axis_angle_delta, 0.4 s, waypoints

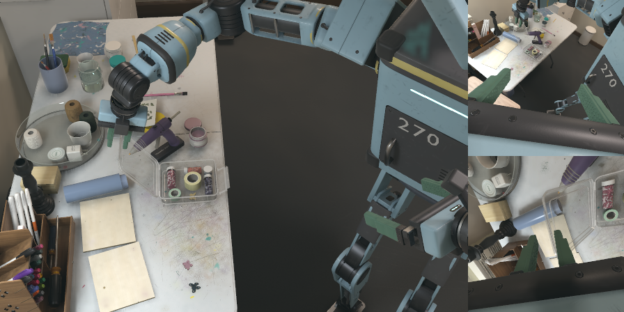R 426 -662 197, 18 -21 -96, -68 68 -28, 27. L 389 36 524, -24 -82 -52, -96 29 0, 110. Camera 934 163 1201, -50 -43 -75, -65 76 0

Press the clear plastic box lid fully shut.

right position: 0.7 -0.2 -5.2; rotation: -0.02 0.01 1.00 0.5; gripper: 6.8
left position: 0.0 0.0 0.0
